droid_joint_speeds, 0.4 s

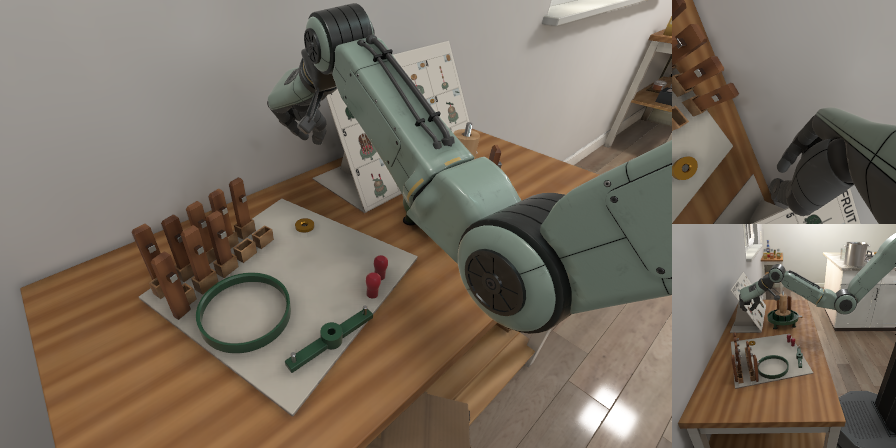R joints 10 28 89 -6 -68 -35, 773 -157 211, 18 -48 -86, 97 25 6, 2, tips 20 41 147, 22 72 149, 8 52 87, -13 49 77. Torso joints 696. Base. Camera 231 245 518, 60 -51 -61, -66 -75 -1

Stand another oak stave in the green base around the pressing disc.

[-0.57, 0.09, -0.49, -0.96, 0.36, 0.74, 0.91, -0.001, 0.000, 0.000, -0.002, -0.001, 0.000, 0.000, 0.000, 0.000, 0.000, 0.000, 0.000, 0.000, 0.000, 0.000, 0.000]
